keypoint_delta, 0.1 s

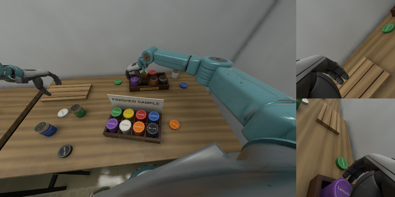R -93 438 513, -2 100 6, -91 -4 41, 65, tips 15 7 124, 21 86 125, 3 86 125. L -500 373 368, 0 100 0, -4 0 -100, 65, tips 15 -7 125, 22 -87 125, 4 -86 125. Base. Head -20 51. Camera 516, 0 78 62, 100 0 0

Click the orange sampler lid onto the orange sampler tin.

R500494500496500502504500498t500501500i500501500m501500500 L500500500500500495501500504t500500500m500500500 B500500500
